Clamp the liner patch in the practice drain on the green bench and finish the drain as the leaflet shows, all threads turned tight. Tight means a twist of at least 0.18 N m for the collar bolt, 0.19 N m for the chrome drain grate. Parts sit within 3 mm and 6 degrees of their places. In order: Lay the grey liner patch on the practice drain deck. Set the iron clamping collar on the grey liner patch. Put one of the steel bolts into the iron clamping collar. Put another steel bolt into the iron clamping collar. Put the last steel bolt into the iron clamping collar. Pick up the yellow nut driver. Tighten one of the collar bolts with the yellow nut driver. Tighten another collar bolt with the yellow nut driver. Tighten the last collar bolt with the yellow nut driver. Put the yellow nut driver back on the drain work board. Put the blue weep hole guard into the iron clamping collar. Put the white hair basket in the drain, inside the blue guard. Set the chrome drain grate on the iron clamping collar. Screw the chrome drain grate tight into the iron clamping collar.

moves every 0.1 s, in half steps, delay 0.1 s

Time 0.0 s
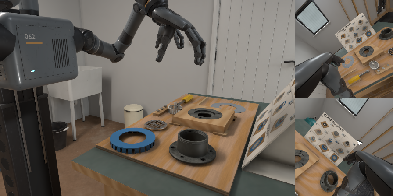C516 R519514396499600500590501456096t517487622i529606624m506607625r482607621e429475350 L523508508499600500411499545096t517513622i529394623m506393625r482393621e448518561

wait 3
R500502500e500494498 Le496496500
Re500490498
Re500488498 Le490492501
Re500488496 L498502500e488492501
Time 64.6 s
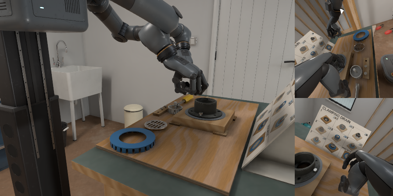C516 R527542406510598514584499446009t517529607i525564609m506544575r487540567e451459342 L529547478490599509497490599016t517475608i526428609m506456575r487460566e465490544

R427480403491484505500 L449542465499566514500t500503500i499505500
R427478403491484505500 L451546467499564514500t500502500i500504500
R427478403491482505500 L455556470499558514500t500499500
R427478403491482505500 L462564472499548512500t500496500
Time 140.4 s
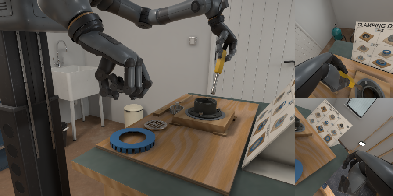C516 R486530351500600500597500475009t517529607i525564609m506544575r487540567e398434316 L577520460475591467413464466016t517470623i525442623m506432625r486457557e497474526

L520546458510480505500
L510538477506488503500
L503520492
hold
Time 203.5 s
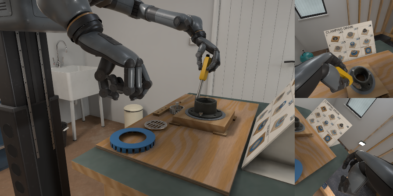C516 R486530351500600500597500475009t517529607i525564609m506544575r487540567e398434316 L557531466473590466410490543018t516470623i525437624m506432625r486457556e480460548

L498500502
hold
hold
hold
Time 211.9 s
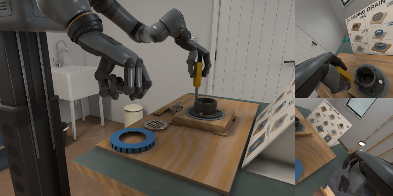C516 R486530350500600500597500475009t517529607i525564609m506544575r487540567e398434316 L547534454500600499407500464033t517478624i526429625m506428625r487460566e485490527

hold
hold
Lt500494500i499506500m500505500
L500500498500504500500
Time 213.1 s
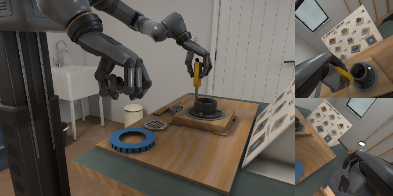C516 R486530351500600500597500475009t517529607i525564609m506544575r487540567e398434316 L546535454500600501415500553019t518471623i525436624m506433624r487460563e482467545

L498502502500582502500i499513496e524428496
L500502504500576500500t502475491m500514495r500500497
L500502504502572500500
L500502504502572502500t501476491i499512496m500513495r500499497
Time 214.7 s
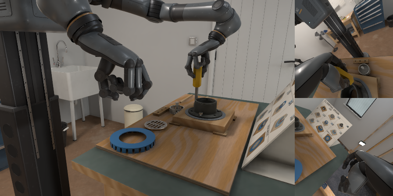C516 R486530350500600500597500475009t517529607i525564609m506544575r487540567e398434316 L547535455499600499598501517019t516471623i525436625m506433625r486458557e507467510

hold
Lt502483495i499508497m500510496
L500500498500498500500t501493498i500503499m500504499
L500500500500496500500t500501500i500499500m500499500
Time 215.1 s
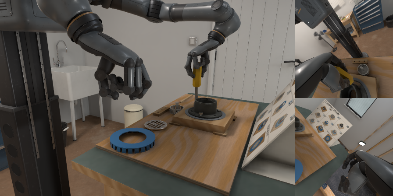C516 R486530351500600500597500475009t517529607i525564609m506544575r487540567e398434316 L547535456500600500598500517020t517471623i525436624m506433625r486458557e507467510

L498500502500492500500i500499500
L498500502500488500500t500501500i500498500m500498500
L500500502500476500500t500501500i500498500m500498500
L500500500500460500500t500504500i500495500m500496500
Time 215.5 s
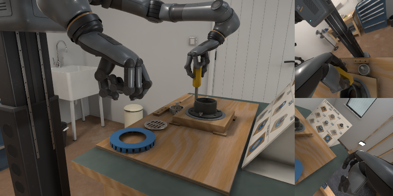C516 R486530351500600500597500475009t517529607i525564609m506544575r487540567e398434316 L546535456500600500597500525024t516474623i525434625m506431625r486458557e506467513

L496500498498432500500t500504500i501494500m500496500r500501505e479490554
L494500499498402500500m500498500r500502506
L494498501498388500500i500498500r500502507
L494498499498384500500m500501500r500501505e448466588
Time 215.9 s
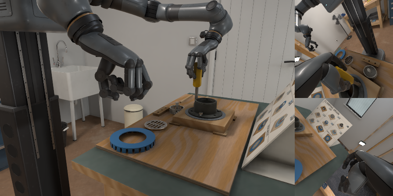C516 R486530350500600500597500475009t517529607i525564609m506544575r487540567e398434316 L546535455501600501575499566032t516477623i526429625m506427625r487459560e502466523

L496500498498390500500r500500504
L498500496498400500500
L498502496498408500500
L500500496498418500500
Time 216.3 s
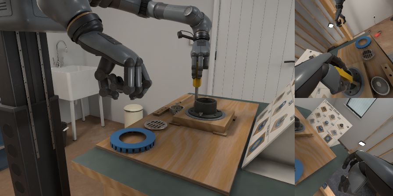C516 R486530351500600500597500475009t517529607i525564609m506544575r487540567e398434316 L546534456500600501497499600033t516478623i526428625m506428625r487460566e490456540

L500500496498426498500
L500500496498430498500e472522522
L499500494496426498500e462572521
L502498498498418498500e459602510
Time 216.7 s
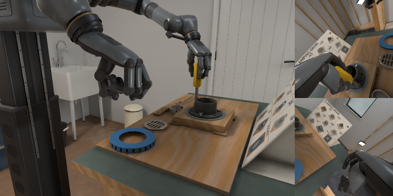C516 R486530351500600500597500475009t517529607i525564609m506544575r487540567e398434316 L546534455499600501446499584033t516478623i526428625m506428625r487460566e484461545

L504498500498408498500
L506498501498396498500
L506498499500386498500
L506498499500382500500
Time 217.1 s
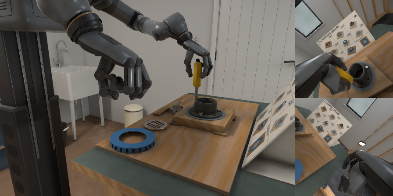C516 R486530351500600500597500475009t517529607i525564609m506544575r487540567e398434316 L546535454499600500408499539033t516478623i526428625m506428625r487460566e480476543

L504498496500398500500
L500500496502440498500
hold
L498500502
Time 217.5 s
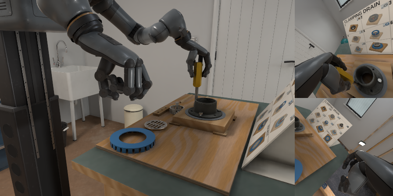C516 R486530350500600500597500475009t517529607i525564609m506544575r487540567e398434316 L547534454500600500404500471033t516478623i526428625m506428625r487460566e483493528

L498498502500500500500
hold
hold
hold
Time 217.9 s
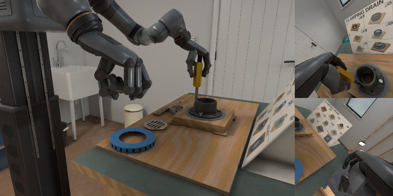C516 R486530351500600500597500475009t517529607i525564609m506544575r487540567e399434316 L546534454501600500404500471033t516478623i526428625m506428625r487460566e483493528

L500500500
Lt500497500i500503500m500505500
L500500502500502500500t500496500i500505500m500506500
L500500502500508500500t500496500m500506500
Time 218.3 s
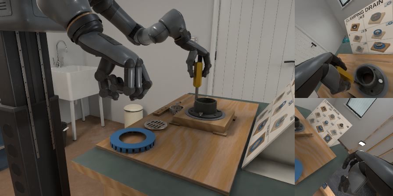C516 R486530351500600500597500475009t517529607i525564609m506544575r487540567e399434316 L547534454500600500404500471031t516477623i526429625m506429625r487460566e483493528

L500500500500516500500t500496500i500505500m500506499
L498500500500534500500t500501500i500505500m500501499e495474532
L498502500502566500500t500499500i500501500m500502499
L496502502502592500500t501485496i500505498m500507497r500500499
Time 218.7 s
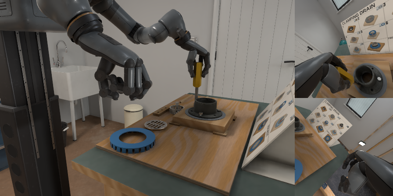C516 R486530351500600500597500475009t517529607i525564609m506544575r487540567e398434316 L547534454500600500401500484024t517475624i525434625m506434625r487460566e482490532

L496500502500604500500t503473491i499511496m500513495r500500497e488410565
L494502501500606500500t503467487i499514495m500517493
L494502501500602502500t503469488r500500497
L494502499500598502500i499514495m500518492r500500497e530400507
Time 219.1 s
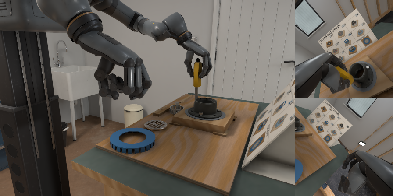C516 R486530351500600500597500475009t517529607i525564609m506544575r487540567e398434316 L545535454500600501421500561019t517472623i525437624m506434624r487460564e481468545

L496502502500586502500m500518493e539406490
L499502506500576502500t502472489m500517493r500500497
L499502506500572502500t502473490i499512496m500516494
L498502504500578502500t502474491i499511497r500499497
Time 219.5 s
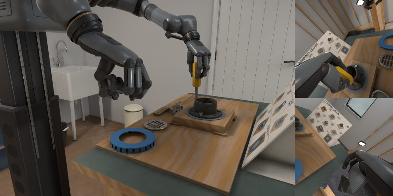C516 R486530351500600500597500475009t517529607i525564609m506544575r487540567e399434316 L545534455500600501464500593019t517472623i525437624m506434624r487460561e487456543

L498502504500586500500t502475492m500515495
L500500502500594500500t502476492i499510497r500499498
L502500504502600502500m500514495r500499498e548536436
L504500502502606502500t502477493i499509497
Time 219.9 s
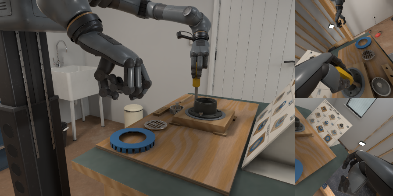C516 R486530351500600500597500475009t517529607i525564609m506544575r487540567e399434316 L545534456501600500523500597020t517472623i525437624m506435625r487458558e493461536

L504500502502608500500t501479493m500513495r500499499
L504500502504608498500i499508497
L504500502504608498500m500512495
L504500502504584500500e528500432
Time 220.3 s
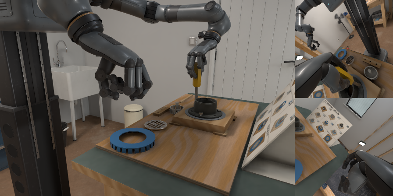C516 R486530351500600500597500475009t517529607i525564609m506544575r487540567e398434316 L546535456501600499585500553020t517472623i525437624m506434625r486457556e503467520

L504500502504542500500
Lt502478493m500514495
hold
hold
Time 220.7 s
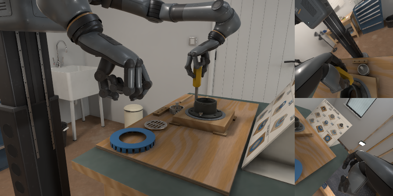C516 R486530350500600500597500475009t517529607i525564609m506544575r487540567e398434316 L547535456500600500599500517020t516472623i525437624m506434625r486457556e507467511

L500500500500500500500
Lt501483495i500507498m500511496
L500500500500498500500t500494499i500502500m500504499
L498500500500496500500t500501500i500499500m500499500
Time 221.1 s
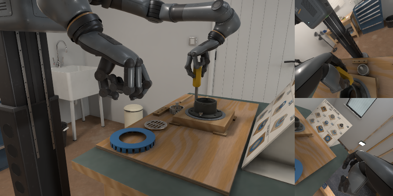C516 R486530351500600500597500475009t517529607i525564609m506544575r487540567e398434316 L547535456500600500599500517020t516472623i525437624m506434625r486457556e507467511

L498500502500492500500t500501500i500499500
L500500502500486500500t500501500i500498500m500498500
L500500502500472500500t500502500i500497500m500498500
L498500500500456500500t500504500i500495500m500495500r500501502
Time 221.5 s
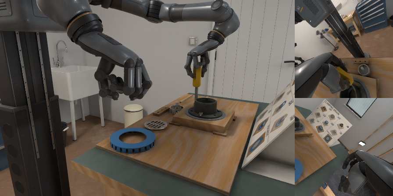C516 R486530351500600500597500475009t517529607i525564609m506544575r487540567e398434316 L546534456500600500597500526025t516475623i525435624m506432625r486457556e506467513

L494500497500430500500i500495500r500501505
L494500497500406500500t501502500m500498499r500502506
L494500497498396500500i500498500r500502506e456478584
L496498498498394500500r500501505
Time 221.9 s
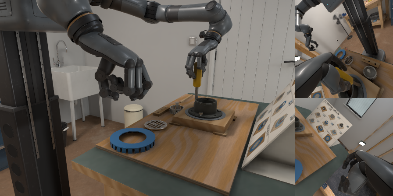C516 R486530351500600500597500475009t517529607i525564609m506544575r487540567e398434316 L546535456500600501575499566032t516478623i526430624m506428625r487459561e501467523

L498498498498394500500r500500504
L498500496498394500500
L498502496498406498500
L498502496498420498500
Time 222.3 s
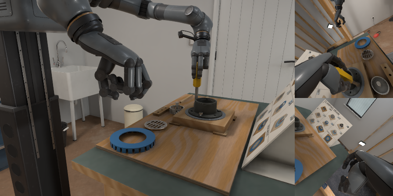C516 R486530351500600500597500475009t517529607i525564609m506544575r487540567e398434316 L546534456500600501506499600033t517478623i526429624m506428624r487460566e491459538

L500500496498428498500
L500500496498430500500e472520522
L501500494498428500500e464566519
L502500498498422498500i500499500e463586511
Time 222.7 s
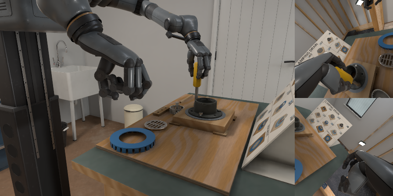C516 R486530351500600500597500475009t517529607i525564609m506544575r487540567e398434316 L545535455499600501447499585033t517478623i526429624m506428624r487459566e484461545

L504498500498408498500
L504496498498398498500
L504496496500394498500
L506498499500392498500
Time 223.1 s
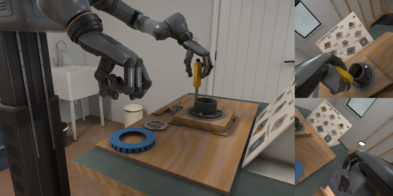C516 R486530351500600500597500475009t517529607i525564609m506544575r487540567e398434316 L546534454499600500409499542033t517478623i526428624m506428624r487459566e480475543

L506500499500394498500
L502502498500404500500e530556418
L498500498502442500500
hold
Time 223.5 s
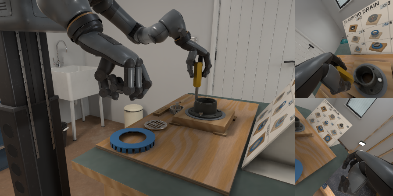C516 R486530351500600500597500475009t517529607i525564609m506544575r487540567e398434316 L547534454500600499405500468033t517478623i526428624m506428624r487459566e484492528

L498500502502496500500
hold
L500500500
hold
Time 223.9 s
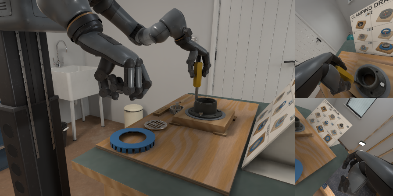C516 R486530351500600500597500475009t517529607i525564609m506544575r487540567e399434316 L546534454501600500409501459033t517478623i526428624m506428624r487459566e485493525

L500500498500502502500t500495500i500504500m500505500
L500500500500504500500t500490500i499510500m500510500
L500500502500510500500t500493499i500503500m500503500
L498500502500520500500t501482495i499507498m500507497r500500498
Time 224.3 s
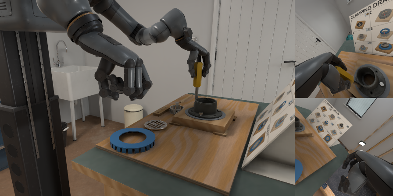C516 R486530351500600500597500475009t517529607i525564609m506544575r487540567e399434316 L547534454500600500408500460025t517474623i525432624m506432624r487459566e485493526

L498502500500544500500t503471489i499511496m500512494r500500497
L498500500502578500500t502478492i499510497m500511495e484444567
L498500502502602500500t502480494r500500497
L496502502500610500500t502478492i499511497m500513495r500500497e483408571
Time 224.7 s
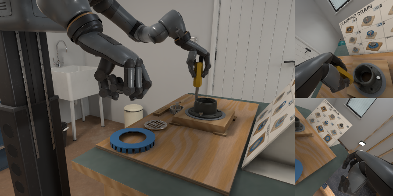C516 R486530351500600500597500475009t517529607i525564609m506544575r487540567e398434316 L546535454500600501400500493020t517470622i525434624m506432624r487459564e483486534

L494502501500610500500t502475490i499512496m500515494
L494504501500608500500t502473489i499513496m500515494r500500497e511398529
L496504500500602502500e530392507
L498504504500584502500r500499497e535410489
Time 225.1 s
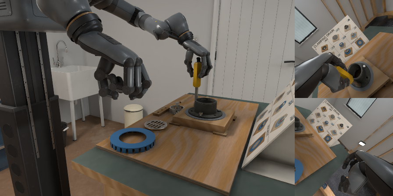C516 R486530351500600500597500475009t517529607i525564609m506544575r487540567e399434316 L545534454500600501426500567019t518470622i525435624m506432624r487459560e482466545

L501504506500572502500
L499504506500570502500
L497504506500576502500r500499499
L498504504500580502500
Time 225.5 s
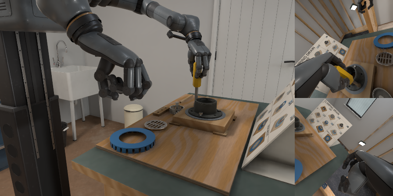C516 R486530351500600500597500475009t517529607i525564609m506544575r487540567e398434316 L545534455501600500480500598019t518469622i525435624m506432624r487458558e489455541

L498502502500588502500
L500502502502600500500
L502502502502608500500e551536426
L504502502502612502500
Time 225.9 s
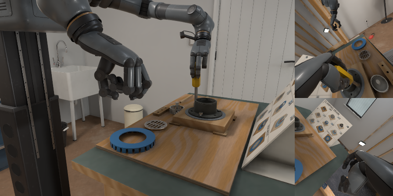C516 R486530351500600500597500475009t517529607i525564609m506544575r487540567e398434316 L546534456501600500545499589019t518469622i525435624m506432624r486458557e498463530

L506502503502614502500
L504500500502612500500
L504500500504590500500
L502500500504550500500
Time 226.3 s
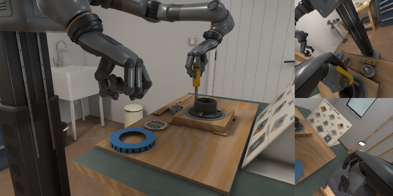C516 R486530351500600500597500475009t517529607i525564609m506544575r487540567e398434316 L546534456501600499592500538019t518469622i525435624m506432624r486458557e505467516

hold
Lt501476491i499511496r500499499
Lt500484495i500508498m500511496
hold
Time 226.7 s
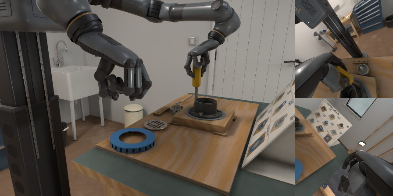C516 R486530351500600500597500475009t517529607i525564609m506544575r487540567e398434316 L547534456501600500599499517019t517469622i525435624m506432624r486457556e507467511

Lt500486496i500506499m500509497
L498500498500498500500t500494498i500502499m500503499
L498500500500496500500t500499500i500499500m500499500e500494504
L500502502500492500500t500501500i500499500m500499500e500494504
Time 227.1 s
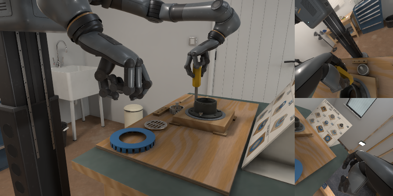C516 R486530351500600500597500475009t517529607i525564609m506544575r487540567e398434316 L546534456501600500598499518021t517471623i525434624m506432624r486457556e507467511

L500500502500486500500t500501500i500498500m500499500e497496510
L498500500500474502500t500502500i500498500m500498500
L498500500498458502500t500502500i500497500m500497500
L496502498498428500500i500499500
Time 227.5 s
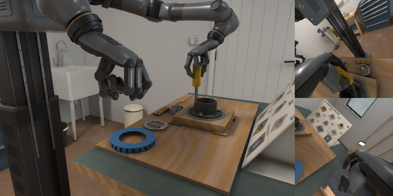C516 R486530351500600500597500475009t517529607i525564609m506544575r487540567e398434316 L546534456500600500596500529025t517473623i525432624m506430624r486457556e506466513

L494500497498402500500t500503500m500499500r500501502e462482581
L494498499498386500500m500502500
L496498500498384500500r500501502
L496498496498392500500r500501502
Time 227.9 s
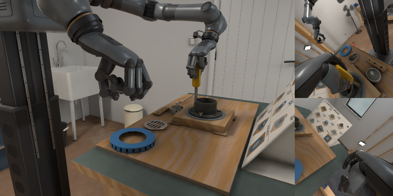C516 R486530351500600500597500475009t517529607i525564609m506544575r487540567e398434316 L546535456500600501549499587029t517476623i526431624m506429624r487458558e496462532

L499500494498400500500t500501500i500499500m500500501r500501505
L501502494498410500500m500499500r500501505
L500502496498422500500t500502500r500501504
L500500498498428498500
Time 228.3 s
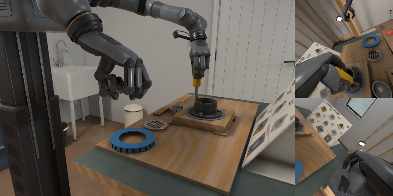C516 R486530351500600500597500475009t517529607i525564609m506544575r487540567e398434316 L546535455500600501487499599030t517476623i526430624m506429625r487459562e490456540

L498500498498432498500e474520520
L499500494498426498500r500500501e464572519
L502500496498416498500i500499500e461604508
L506496501498406498500
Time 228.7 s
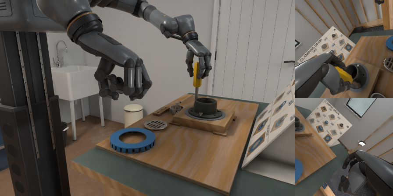C516 R486530351500600500597500475009t517529607i525564609m506544575r487540567e399434316 L545535454499600500434499575032t517478623i526430624m506429624r487460564e482466545

L506496501498392498500t500500501r500500501
L506498499500384498500
L506500499500380500500r500500501
L504498498500396500500r500500501
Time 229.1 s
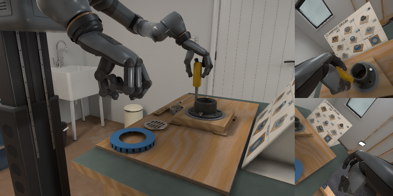C516 R486530351500600500597500475009t517529607i525564609m506544575r487540567e399434316 L546534454499600499401500517032t517478624i526429624m506428624r487459565e481481539

L500498498502440498500i500500501r500500501
hold
Lr500500501
L498500502
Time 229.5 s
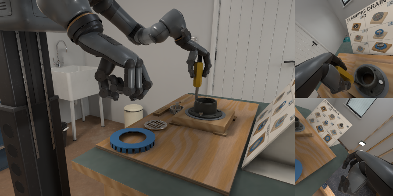C516 R486530350500600500597500475009t517529607i525564609m506544575r487540567e399434316 L547534454500600500405500468032t517478624i526429625m506428624r487459566e483492528

hold
hold
L500500498500502500500t500495500i500505500m500503501
L500500500500506500500t500494500i499506500m500509501
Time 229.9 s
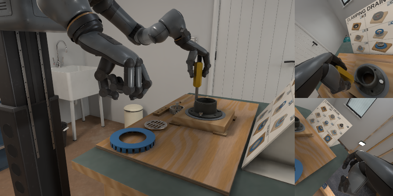C516 R486530351500600500597500475009t517529607i525564609m506544575r487540567e399434316 L546534454500600500405500468032t517478624i526429625m506428624r487460567e483492527

L500500502500514500500i499506500m500505500
L498500500500528500500t500498500i500505500m500506500
L498500500500560500500t501488497i500506498m500505497r500500499e489456551
L498502500502590500500t502476492i499511496m500511495r500500497
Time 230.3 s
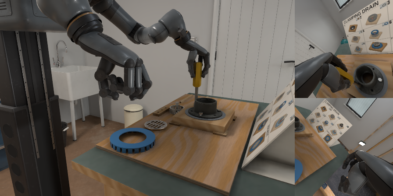C516 R486530351500600500597500475009t517529607i525564609m506544575r487540567e398434316 L546534454500600500401500485023t517474624i525436625m506434625r487460567e482488534

L496502502502604500500t502471490i499512496m500513494
L494502501500608500500t502475491i499510497m500513495r500500497e493404556
L494502501500604502500t502475491i499512496m500514494r500500497
L494504501500598502500t502476492i499511497m500514495r500500497e525400512
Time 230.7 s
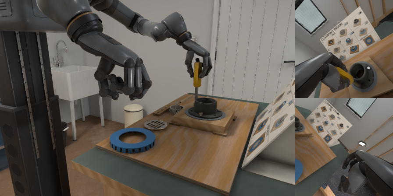C516 R486530351500600500597500475009t517529607i525564609m506544575r487540567e399434316 L545534454500600501418500557019t517471623i525437624m506434625r487459563e481469545

L496504502500588502500t501477492m500513495r500500497e535404495
L499504506500576500500t501478492i499510497r500500497
L501504506500570502500t501479493i499509497m500512496
L499504506502574502500t501480493i499508497m500511496r500499497
